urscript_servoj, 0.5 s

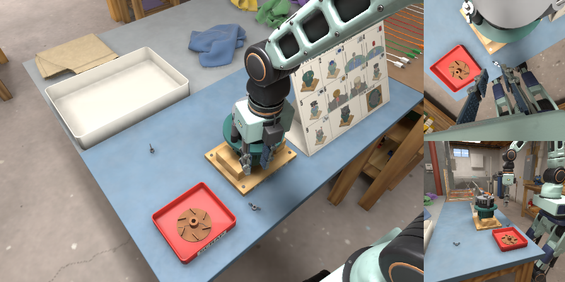R joints -5 8 -1 133 0 39 14, 364 22 177, 1 0 -100, -17 -99 0, 34. Torso joints 397. Base. Camera 65 292 724, 57 -30 -76, -50 -87 -3
servoj([-0.0888, 0.1338, -0.0189, 2.3141, -0.0025, 0.6826, 0.2448])
rq_move(192)
set_torso([0.397])
set_base([0.000, 0.000, 0.0000])

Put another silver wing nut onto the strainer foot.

servoj([-0.0688, 0.3864, 0.0218, 2.4395, -0.0414, 0.3090, 0.0597])
